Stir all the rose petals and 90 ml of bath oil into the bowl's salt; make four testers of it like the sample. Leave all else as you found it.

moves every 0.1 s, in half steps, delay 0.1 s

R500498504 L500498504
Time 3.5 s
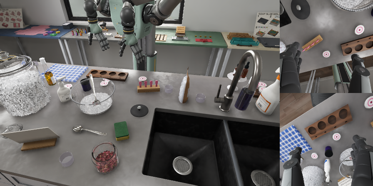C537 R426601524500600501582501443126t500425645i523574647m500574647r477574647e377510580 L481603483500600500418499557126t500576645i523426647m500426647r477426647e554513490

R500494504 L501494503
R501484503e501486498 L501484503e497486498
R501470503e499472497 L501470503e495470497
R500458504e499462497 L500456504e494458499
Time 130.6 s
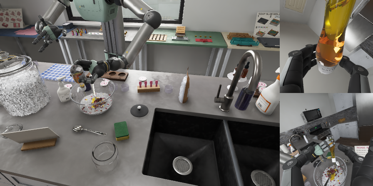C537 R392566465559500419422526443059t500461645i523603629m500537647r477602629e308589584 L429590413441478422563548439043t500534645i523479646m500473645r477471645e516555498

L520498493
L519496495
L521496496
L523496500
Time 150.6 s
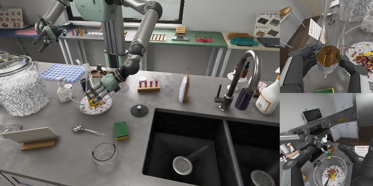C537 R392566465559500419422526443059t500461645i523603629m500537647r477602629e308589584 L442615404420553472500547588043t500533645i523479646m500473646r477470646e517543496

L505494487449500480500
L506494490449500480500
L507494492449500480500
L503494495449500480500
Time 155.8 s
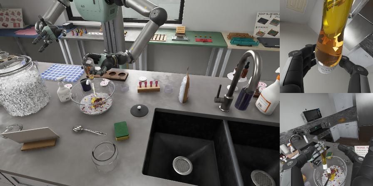C537 R392566465559500419422526443059t500461645i523603629m500537647r477602629e308589584 L436590431442478422563548439043t500533645i523478646m500472646r477470646e524553504

hold
hold
L489496503
L480496502
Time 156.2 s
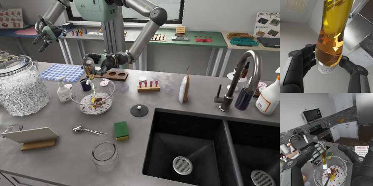C537 R392566465559500419422526443059t500461645i523603629m500537647r477602629e308589584 L435590431442478422563548439043t500533645i523478646m500472646r477470646e524553504

L475496499
L476498498
L477498496
L478498494
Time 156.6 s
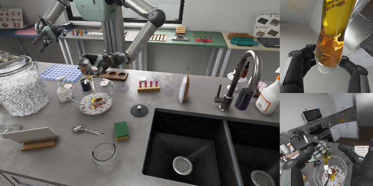C537 R392566465559500419422526443059t500461645i523603629m500537647r477602629e308589584 L430590430442478422563548439042t500532645i523479646m500473646r477470646e521555502

L480496491
L484496488
L486496485
L487496483
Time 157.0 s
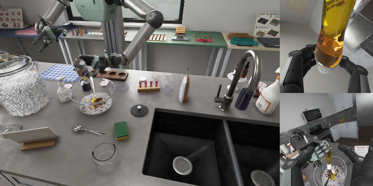C537 R392566465559500419422526443059t500461645i523603629m500537647r477602629e308589584 L426590426442478422563548439042t500532645i523479646m500473646r477470646e518556500

L491498481
L492498482
L495498481
L499496481
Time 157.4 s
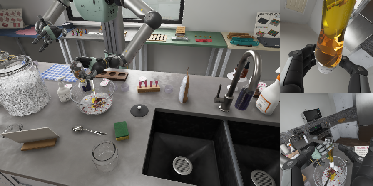C537 R392566465559500419422526443059t500461645i523603629m500537647r477602629e308589584 L425590421441478422563548439042t500532645i523479646m500473646r477470646e516557499

L502496480e491496492
L504496481e492496493
L508496482e496496495
L512498484e498496496
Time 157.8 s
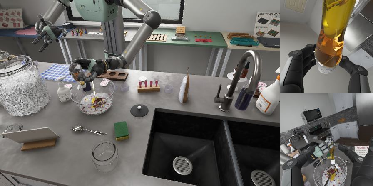C537 R392566465559500419422526443059t500461645i523603629m500537647r477602629e308589584 L426590416441478422563548439042t500532645i523479646m500473646r477470646e515556498

L518498490
L521496496m500517495
L524496502
L524496507
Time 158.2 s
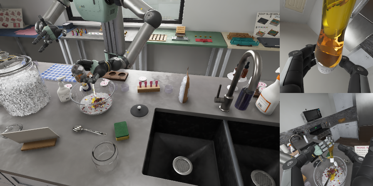C537 R392566465559500419422526443059t500461645i523603629m500537647r477602629e308589584 L431590414441478422563548439042t500532645i523479646m500473646r477470646e517555499

L519498511
L515496514
L512496516
L510496518
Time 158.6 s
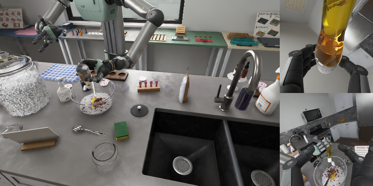C537 R392566465559500419422526443059t500461645i523603629m500537647r477602629e308589584 L434590416441478422563548439042t500532645i523479646m500473646r477470646e520554500

L508498518
L502498520
L496498519
L494496518
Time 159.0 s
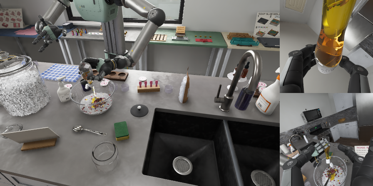C537 R392566465559500419422526443059t500461645i523603629m500537647r477602629e308589584 L435590420441478422563548439042t500532645i523479646m500473646r477470646e521553502

L496500507507500504500
L502508492515500506500
L511518474528500512500
L518528462541500517500
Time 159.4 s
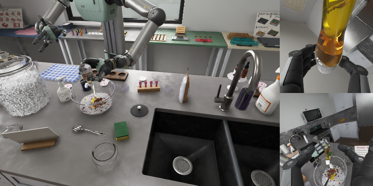C537 R392566465559500419422526443059t500461645i523603629m500537647r477602629e308589584 L436592417442484420560558445042t500532645i523479646m500473646r477470646e522552502

L522534455549500519500
L520536454555500521500
L520536458555500521500e507474500
L516538465554500522500
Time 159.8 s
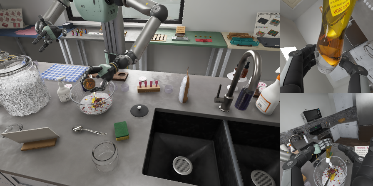C537 R392566465559500419422526443059t500461645i523603629m500537647r477602629e308589584 L441602407443507418548583473042t500532645i523479646m500473646r477470646e525548503

L514536469556498523500
L512534475559498523500
L510526483557500522500
L507522488555500521500
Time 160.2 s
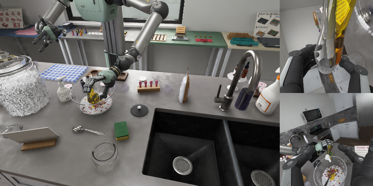C537 R392566465559500419422526443059t500461645i523603629m500537647r477602629e308589584 L443610400439530426532594512042t500532645i523479646m500473646r477470646e525545503

L504514493556500523500
L500508500556500523500
L498502503557498522500
L496502507557498522500
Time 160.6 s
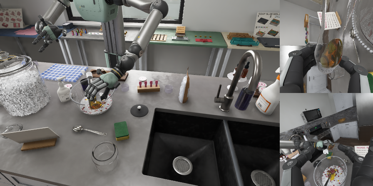C537 R392566465559500419422526443059t500461645i523603629m500537647r477602629e308589584 L444614400433547443516585551042t500532645i523479646m500473646r477470646e523543501

L496500511554500522500e475494479
L494500518554500522500
L492498518554500522500
L491498523556500523500
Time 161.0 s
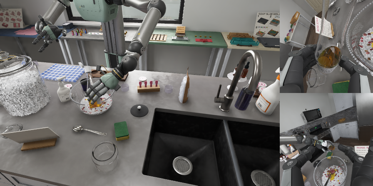C537 R392566465559500419422526443059t500461645i523603629m500537647r477602629e308589584 L443614403423553464502558581042t500532645i523479646m500473646r477470646e519543497

L489496526554500522500
L488496528555500521500
L488496528552500521500
L488496528551498520500
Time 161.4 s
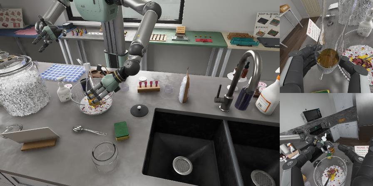C537 R392566465559500419422526443059t500461645i523603629m500537647r477602629e308589584 L441614407415551484496525597042t500532645i523479646m500473646r477470646e514544495

L491496523538500515500
L493496517524500510500i500510497m500518494
L497496510513500505500
L499496506503500502500
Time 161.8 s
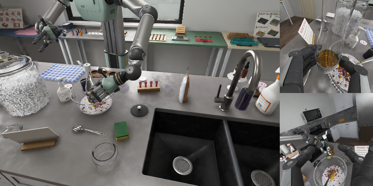C537 R392566465559500419422526443059t500461645i523603629m500537647r477602629e308589584 L439614411410544496495498600042t500532645i523479646m500473646r477470646e509549492

hold
hold
Rt500499500i500499500m500502500
Rt500491502i500494505m500509502r500494505
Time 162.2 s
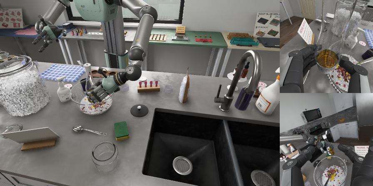C537 R392566465559500419422526443059t500461645i523602629m500537647r477602629e308589584 L439614411410543496495498600042t500532645i523479646m500473646r477470646e509549492

Rt500482503i500484511m500521502r500484511
Rt500472502i500477515m500526501r500476515
Rt500471498i500477513m500524499r500477513
Rt500478497m500515498
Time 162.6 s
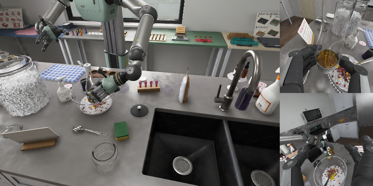C537 R392566465559500419422526443110t500436648i523582643m500564649r477581643e308589584 L439614411410543496495499600042t500532645i523479646m500473646r477470646e509549492

Rt500488497m500510498
Rt500494498
Rt500498499
R494498506 L497496510
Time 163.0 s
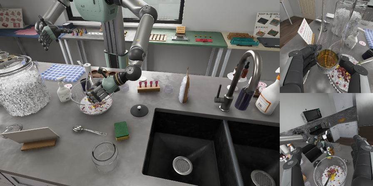C537 R392566465559500419422526443126t500425645i523574646m500573647r477574647e308589584 L439614411410543496495499600042t500532645i523479646m500473646r477470646e509549492

R482498515501502503500m500501500 L493496524
R465502528501506505500 L485496545
R441504546502508508500 L478496573
R422504559504510509500e448478565 L472494595e558486539
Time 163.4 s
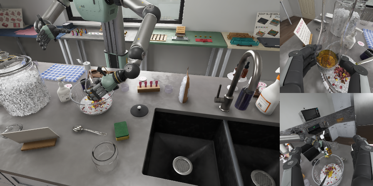C537 R387567468557502418420525445126t500425645i523574646m500574647r477574647e305588588 L436614417410543496495499600042t500532645i523479646m500473646r477470646e514548495

R413506562506512510500e443468573 L466494605
R410508563505512512500e447464578 L464494609
R411508561506512513500 L465498607
R412508560506512513500 L462498601
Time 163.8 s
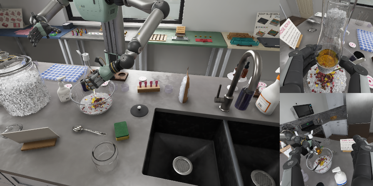C537 R365569483547511413413519455126t500424645i523574646m500574647r477574647e291580609 L428614443410544495494499600042t500532645i523479646m500473646r477470646e529544506

R411510561506512510500 L454496598
R412510560506512510500 L447496592
R409512560505512512500 L435496587501502498500
R409518556505510512500e478430585 L426496579
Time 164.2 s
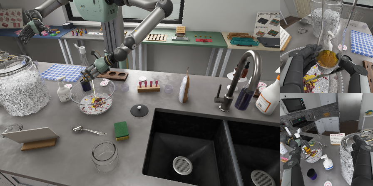C537 R345572496538519409407512464126t500424645i523574646m500574647r477574647e284568630 L416614462410544496494498600042t500532645i523479646m500473646r477470646e532544510

R410524551506510510500 L421498576
R410530547505510507500 L419498575
R410534543502508508500 L419496575e466520471
R410540540502508508500 L419496575498500499500
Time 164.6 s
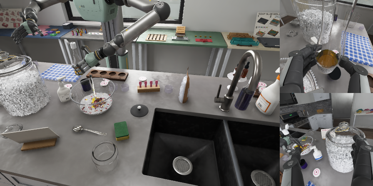C537 R324579506530524408405507471126t500424645i523574646m500574647r477574647e281553646 L398614478410544496495498600042t500532645i523479646m500473646r477470646e526548505

R411544538503508506500 L421496572
R413548535503508506500 L421498572
R417550528503506506500 L419498571
R429556514503506506500 L419504566e430542466
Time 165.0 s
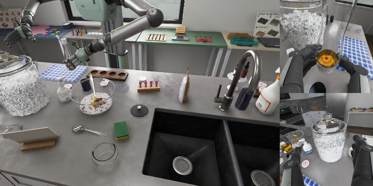C537 R305589513524528407403503476126t500424645i523574646m500574647r477574647e282544653 L379614493411545496495498600042t500532645i523479646m500473646r477470646e515556498

R444570493503506506500 L417512556
R463570476502506504500 L417526539
R481552473 L417542523
R495532481501502503500 L415552515
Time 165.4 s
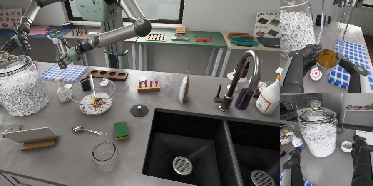C537 R295604509520530407402501480126t500424645i523574646m500574647r477574647e283554649 L360620502411545496495498600042t500532645i523479646m500473646r477470646e497568493

R501512494 L418556510e406546494
L418558505500500500500e403540499
L416560504e403542508
L424560504e412540516
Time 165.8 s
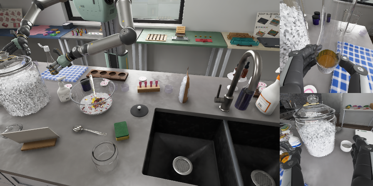C537 R295606508519530407402500480126t500424645i523574646m500574647r477574647e283556648 L341634503411545496495498600042t500532645i523479646m500473646r477470646e476578493

L436560502
L458560501
L484558500
L500550500
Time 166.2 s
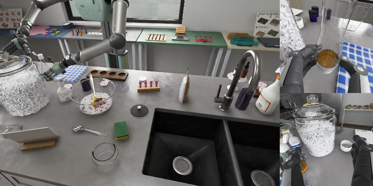C537 R295606508519531407402500480126t500424645i523574646m500574647r477574647e283556648 L330647503411545496495498600042t500532645i523479646m500473646r477470646e464585498

L505538503501500498500
L504522500e488506505
L503512499e490502501
L502506501e493502500
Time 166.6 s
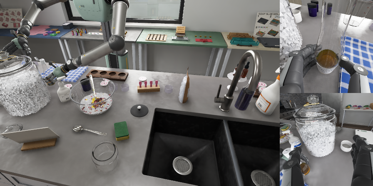C537 R295606508519531407402500480126t500424645i523574646m500574647r477574647e283556648 L330653503411546497495498600042t500532645i523479646m500473646r477470646e462587499

Le496502500
hold
hold
hold
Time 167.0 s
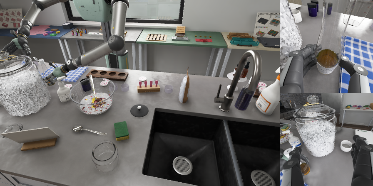C537 R295606508519530407402500480126t500424645i523574646m500574647r477574647e283556648 L330654504411546496495498600042t500532645i523479646m500473646r477470645e462587499

hold
R504498500
R505498499
R505498499
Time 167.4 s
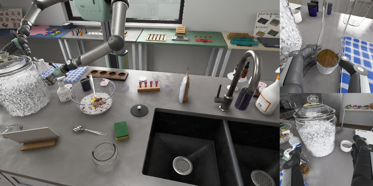C537 R295606508519530407402500480126t500424645i523574646m500574647r477574647e283556648 L330654504411546496495498600042t500532645i523479646m500473646r477470645e462587499

hold
hold
R507500495
R512504488
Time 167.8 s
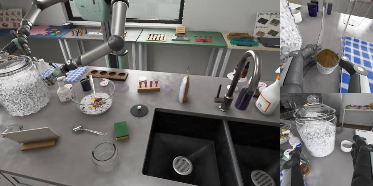C537 R296606507519530407402500480126t500424645i523574646m500574647r477574647e283557647 L330654504411546496495498600042t500532645i523479646m500473646r477470645e462587499

R519510479
R524514470
R527516465501500498500e504536465
R530518464
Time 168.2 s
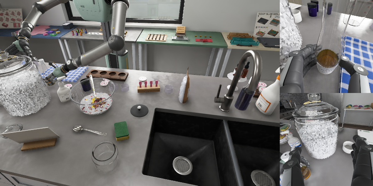C537 R300609501519531407402500480126t500424645i523574646m500574647r477574647e284564642 L330654504411546496495498600042t500532645i523479646m500473646r477470645e462587499

R534514478
R534508494
R536502510
R538498518
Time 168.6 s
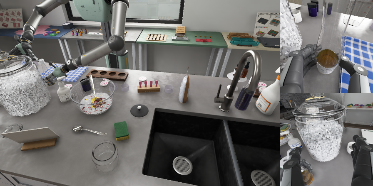C537 R307611498519531407402501480126t500424645i523574646m500574647r477574647e285568640 L330654504411546496495498600042t500532645i523479646m500473646r477470645e462587499

R536498521
R536498518
R534500517
R532502516
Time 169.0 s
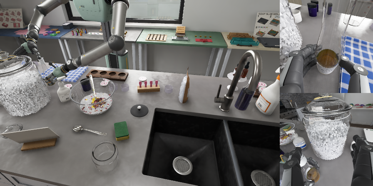C537 R314611503519531407402501480126t500425645i523574646m500574647r477574647e286567642 L330654504411546496495498600042t500532645i523479646m500473646r477470645e462587499

R522508513
R516518509 L503504499
R509528505t500498499
R502536504 Li500507497
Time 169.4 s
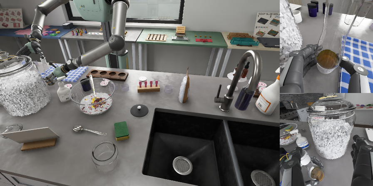C537 R318612504519529406402502480126t500426645i523574646m500574647r477574647e287569643 L330653504411546496495498600042t500532645i523481646m500473645r477470645e462587499

R500544504t500497499
R501548505
R500550507
R498550508t500501501
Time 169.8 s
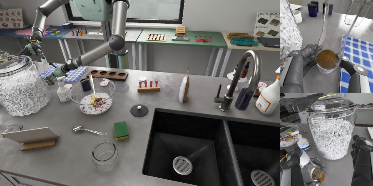C537 R318613504521527406402507481126t500421643i523574646m500574647r477574647e287571643 L331653504411545496495498600042t500532645i523481645m500473645r477470645e462587499

R498548508t500503502
Rt500505502
Rt500507503
Rt500508503
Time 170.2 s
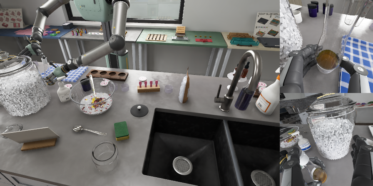C537 R318614503521527406402509481126t500420643i523574646m500574647r477574647e288571642 L331653504411545496495498600042t500532645i523481645m500473645r477470645e462587499

Rt500508503
R499538509t500508504
R499532509t500509504
R498518508
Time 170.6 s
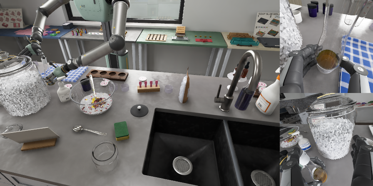C537 R318614504521528406402509481126t500423644i523574646m500574647r477574647e287571643 L330653504411546496495498600042t500532645i523481645m500473645r477470645e462587499

R499504506t500508503
R499490506
R501478510
R498470531t500500501
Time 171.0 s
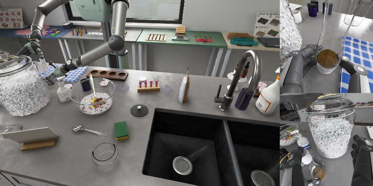C537 R317611505520531407402504480126t500430647i523574646m500574647r477574647e286567644 L330654503411546496495498600042t500532645i523480646m500473645r477470645e462588499

R491468555t500497499
R488474567t500495498
R488478565
R491484548
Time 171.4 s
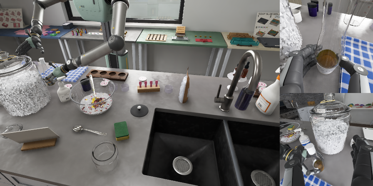C537 R314606518519531407402501480126t500426646i523574646m500574647r477574647e284551653 L330653504411546496495498600042t500532645i523480646m500473645r477470645e462587499

R495492529t500498499
R500496512
hold
hold
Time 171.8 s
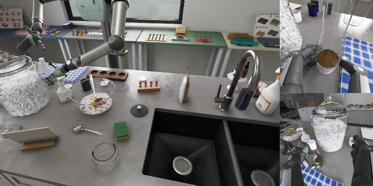C537 R313604522519531407402501480126t500425645i523574646m500574647r477574647e283546655 L330654503411546496495498600042t500532645i523480646m500473645r477470645e462587499

hold
hold
R502500501
R501502503
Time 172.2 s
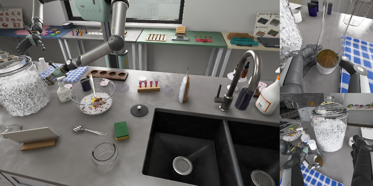C537 R313605522519531407402501480126t500425645i523574646m500574647r477574647e283546655 L330654503411546496495498600042t500532645i523480646m500473645r477470645e462587499

hold
hold
hold
R515504506501494505500t500503500i500496500m500496500r500496500 L504500500t500484496i500504499m500509498r500509498
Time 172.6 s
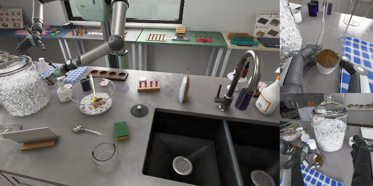C537 R313605522519531407402501480126t500425645i523574646m500574647r477574647e283546655 L330654503411546496495498600042t500532645i523480646m500473645r477470645e462587499

R529510517504486509500t500507500i500493500m500493500r500493500 L504498500t500501500i500501500m500501500r500501500
R553522533508472518500t500510500i500490500m500490500r500491500 Li500499500m500499500r500499500
R569530548509460524500t500510500i500490500m500490500r500490500
R580534561508454526500t500509500i500489500m500490500r500490500 L503498502t500499500i500499500
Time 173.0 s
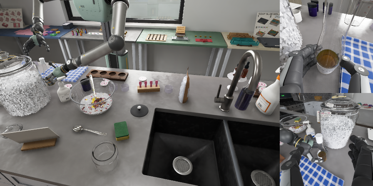C537 R323610528532538413408490461111t500434646i523563647m500563647r477564647e283543656 L330653503411546497495498600047t500535645i523478646m500471646r477468645e462587499

R580534570508450526500t500507500i500489500m500490500r500489500 Lt500500499i500499500m500499500r500499500
R576532577507448523500t500506499i500496499m500492499r500491499 Lt500504500i500494500m500495500r500496500
R566530581507448523500t500506499i500496499m500497499r500496499 L504498500t500508500i500485500m500490501r500490501
R555530581504448525500t500502500i500499500m500501500r500501500 L511494502t500512500i500479500m500487501r500487501
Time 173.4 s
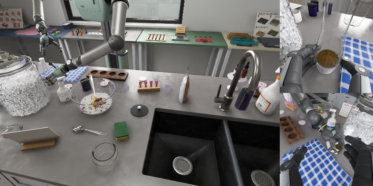C537 R340617545554550432433477430093t500442645i523554646m500553647r477552646e283539657 L330653503411546496495498600054t500538645i523472646m500466646r477464645e462587499

R541528580501450526500t500505501i500493501m500495501r500496501 L520488502t500512500i500481500m500487501r500487501
R536526586500448523500t500498500i500498501m500498500r500499500 L536478502t500512500i500485500m500488500r500488500
R528524586500448521500t500502499 L550468501t500511500i500488500m500489500r500489500
R510528582498448524500t500504500i500499500m500499500r500499500 L560452500t500512500i500488500m500489500r500489500e558470480
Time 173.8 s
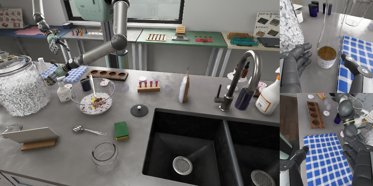C537 R347624564566560455469467411090t500443645i523551647m500551647r477552647e283534657 L337649504411546496495498600082t500551645i523452647m500451647r477449646e470585497

R490530573494448526500t500517500i500493500m500493500r500493500 L560436500i500490500m500491500r500491500e561458478
R474530568494448526500t500502500i500501500m500501500r500501500 L550418497498504499500r500496500e555448474
R463528567494450526500m500502500r500502500 L539404493497508498500t500502500e546438469
R443532555492452530500 L529396489496512495500r500501500e537432468
